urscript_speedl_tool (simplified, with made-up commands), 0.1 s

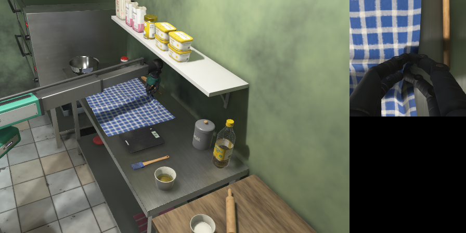R -76 999 1758, -15 96 25, 86 0 51, 0, tips 18 -3 148, 18 7 149, -18 -1 144, -18 -16 145. Camera 1039, 5 56 83, 100 -9 0

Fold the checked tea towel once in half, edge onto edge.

speedl(in_tool([-0.005, -0.085, 0.009, -0.43, -0.07, -0.06]), a=5)
rq_move(255)
set_thumb([0.000, 0.000, 0.000])
set_index([0.000, 0.000, 0.000])
set_middle([0.000, 0.000, 0.000])
set_ring([0.000, 0.000, 0.000])
